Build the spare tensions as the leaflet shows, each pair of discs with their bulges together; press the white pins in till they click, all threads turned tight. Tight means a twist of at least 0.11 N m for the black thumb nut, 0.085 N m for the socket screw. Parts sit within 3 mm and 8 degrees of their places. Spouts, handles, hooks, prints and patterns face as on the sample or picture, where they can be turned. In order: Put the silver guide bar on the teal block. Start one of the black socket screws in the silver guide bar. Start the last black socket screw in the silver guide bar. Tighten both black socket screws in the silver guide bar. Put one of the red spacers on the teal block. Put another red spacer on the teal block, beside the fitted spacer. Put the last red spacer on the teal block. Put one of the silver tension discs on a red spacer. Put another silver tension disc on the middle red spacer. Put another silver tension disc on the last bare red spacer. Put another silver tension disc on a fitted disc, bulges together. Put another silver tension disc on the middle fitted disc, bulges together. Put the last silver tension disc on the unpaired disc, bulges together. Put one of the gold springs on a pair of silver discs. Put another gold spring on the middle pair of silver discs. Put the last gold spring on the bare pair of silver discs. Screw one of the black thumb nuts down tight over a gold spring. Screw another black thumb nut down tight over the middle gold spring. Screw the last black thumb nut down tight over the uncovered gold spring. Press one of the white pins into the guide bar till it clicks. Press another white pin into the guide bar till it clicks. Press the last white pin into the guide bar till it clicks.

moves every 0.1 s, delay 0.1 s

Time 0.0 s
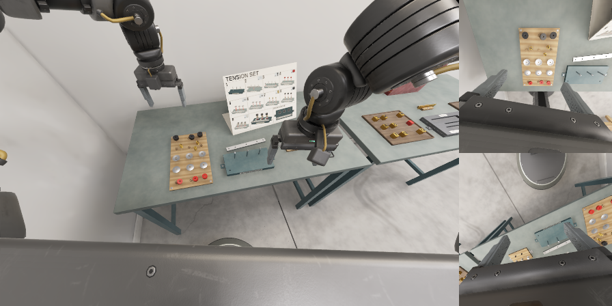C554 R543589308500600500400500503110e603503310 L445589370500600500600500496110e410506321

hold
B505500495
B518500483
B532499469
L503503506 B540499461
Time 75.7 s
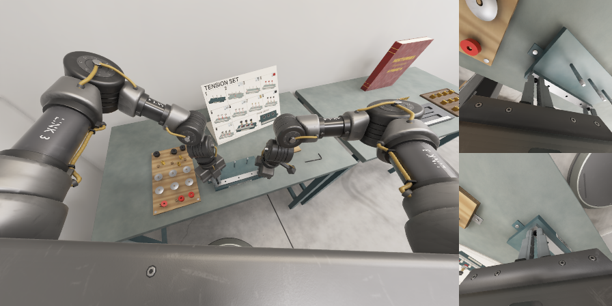C554 R535654337491597521472518406008e599568324 L488654322520597483575496566008e425549336

R500500500500535500500e469479511
R500500500500535500500e471484509
R500500500500497500500e503503499 L500500500500500500500
Re515508496
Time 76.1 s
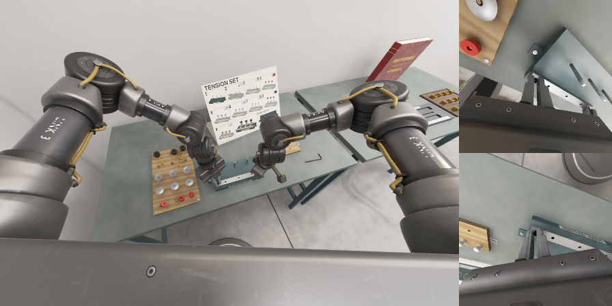C554 R535654337503597523430518431008e587559329 L488655322520597483575496566008e426549336

hold
hold
hold
R500500500500505500500 L500500500500505500500
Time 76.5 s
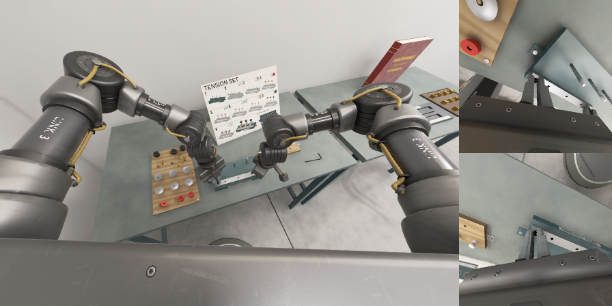C554 R535654337499597523441518421008e590561328 L488654322520597483575496566008e425549336

R500500500500510500500e491494503 L500500500500511500500
R500500500500513500500e486489504 L500500500500514500500
R500500500500513500500 L500500500500513500500
L500500500500508500500
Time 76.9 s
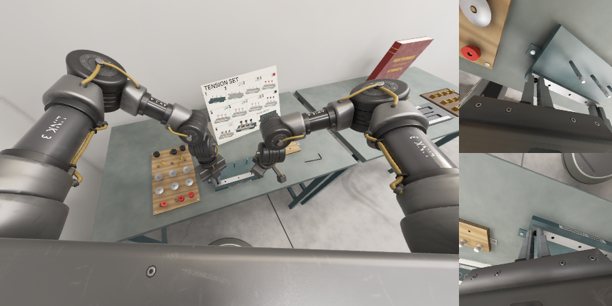C554 R535654337502597522432518429008e587559329 L488654322517597481583496556008e427548336

R500500500500503500500
hold
hold
R500500501501505500500 L500500500501506499500
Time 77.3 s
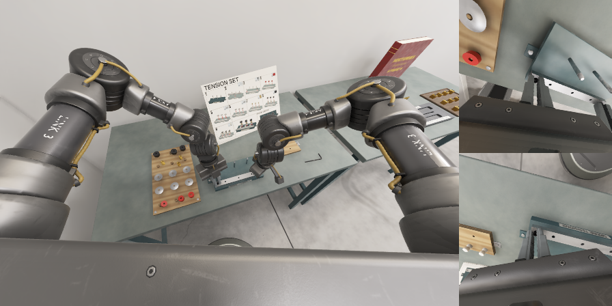C554 R535654337503597522427518433008e586558329 L488654322516597479586497551008e429548336

R500500501501509500500 L500500500501510499500
R500500501500508500500 L500500500500507500500
L500500500500503500500
hold
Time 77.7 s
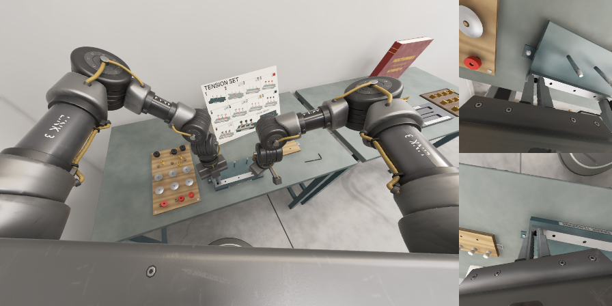C554 R535654337505597522422518440008e584559330 L488654322515597479590496543009e430547336

hold
R500500501501500500510 L500500500500501500529
R500500501501500500509
hold
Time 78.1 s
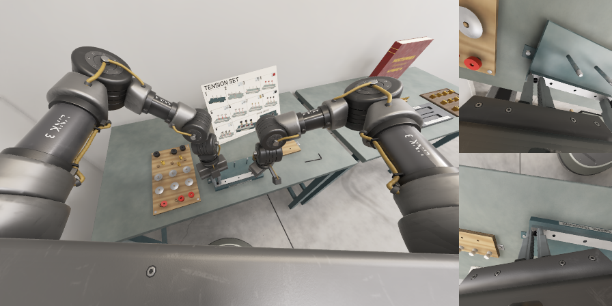C554 R535654337505597522422518440008e584559330 L488654322514597478591496542018e430547336

hold
hold
hold
R500501500497491500500 L499497500499493502500
R500501500490474501500e517494497 L496492501498480505500
